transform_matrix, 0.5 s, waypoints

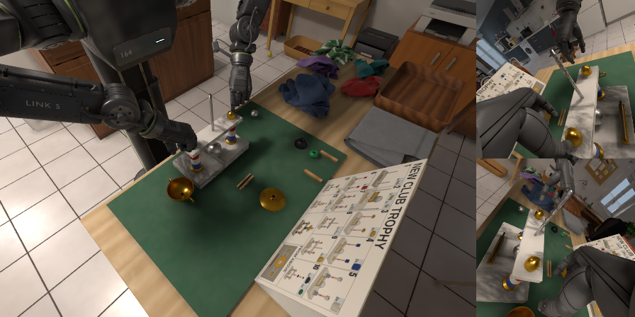R 426 -127 202, 0 0 -100, 47 88 0, 26, tips 13 13 105, 13 66 106, 6 37 62, -9 34 55, -18 33 50. L 407 87 215, -6 -10 -99, -70 71 -3, 26, tips 13 -13 104, 12 -65 106, 5 -37 62, -9 -34 55, -18 -33 50. Base. Camera 777 -321 657, -39 47 -79, 74 67 3
right matrix: -0.882 0.471 0.002 0.426 0.471 0.882 -0.003 -0.127 -0.003 -0.002 -1.000 0.202; gripper: 0.026; thumb: 0.013 0.013 0.105; index: 0.013 0.066 0.106; middle: 0.006 0.037 0.062; ring: -0.009 0.034 0.055; little: -0.018 0.033 0.050
left matrix: -0.712 -0.699 -0.062 0.407 -0.692 0.715 -0.102 0.087 0.116 -0.030 -0.993 0.215; gripper: 0.026; thumb: 0.013 -0.013 0.104; index: 0.012 -0.065 0.106; middle: 0.005 -0.037 0.062; ring: -0.009 -0.034 0.055; little: -0.018 -0.033 0.050
base: 0.000 0.000 0.000

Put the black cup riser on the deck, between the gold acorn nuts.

right matrix: -0.997 0.074 0.008 0.437 0.074 0.997 0.008 -0.173 -0.007 0.008 -1.000 0.110; gripper: 0.027; index: 0.013 0.066 0.105
left matrix: -0.744 -0.667 -0.030 0.444 -0.666 0.745 -0.045 0.120 0.052 -0.014 -0.999 0.205; thumb: 0.013 -0.012 0.104; middle: 0.006 -0.037 0.061; little: -0.017 -0.033 0.050
